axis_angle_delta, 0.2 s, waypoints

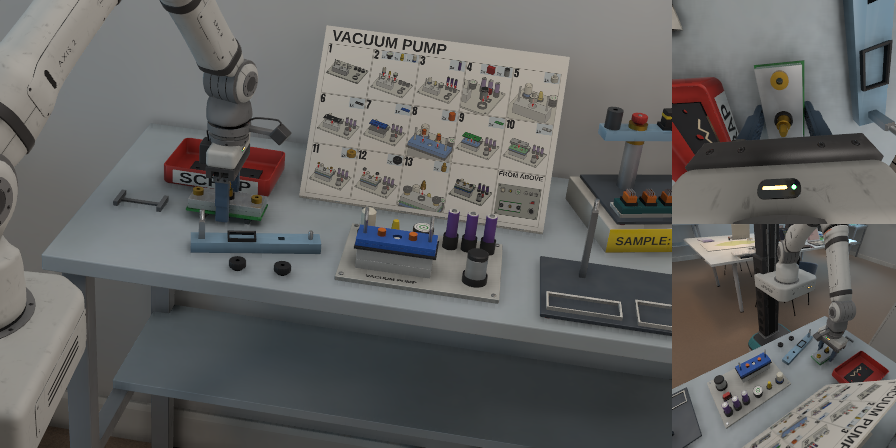R 581 -240 17, 0 0 -100, -100 9 0, 55. Base. Camera -1063 -479 863, 89 3 -46, 7 -99 7

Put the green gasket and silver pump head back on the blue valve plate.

position: -0.1 0.0 3.5; rotation: -0.41 -0.91 0.07 0.2; gripper: 4.5
